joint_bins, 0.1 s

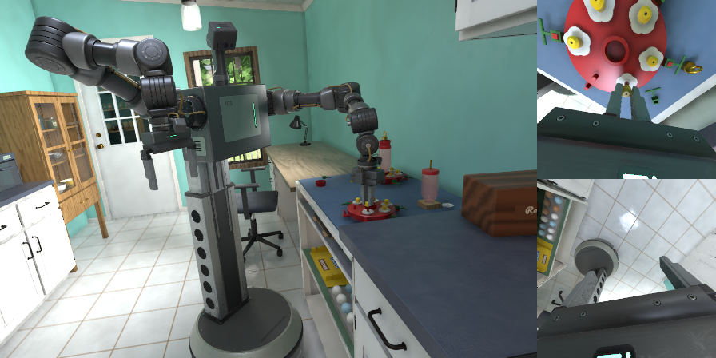R joints -2 120 8 135 -71 24 142, 316 -471 309, 0 0 -100, 0 -100 0, 110. L joints 91 9 -112 73 -70 8 45, 587 114 91, 0 0 -100, 94 -33 0, 16. Torso joints 769. Base. Camera 970 -914 481, -61 75 -25, 79 60 -10

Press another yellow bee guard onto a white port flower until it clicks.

128 128 128 128 128 128 128 255 127 128 128 127 128 128 128 1 128 128 128 128
